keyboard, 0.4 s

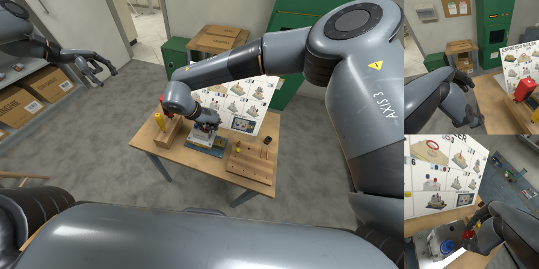R 22 460 345, 0 100 0, 97 0 26, 12, tips 16 27 124, 25 66 125, 6 44 74, -13 40 66. L -383 320 493, 48 86 -15, -30 0 -96, 61, tips 17 -8 124, 27 -85 125, 6 -86 124, -13 -40 67. Base. Head 5 56. Camera 1433, 0 83 56, 100 0 0

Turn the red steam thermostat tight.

R> d3 w2 q45 x1
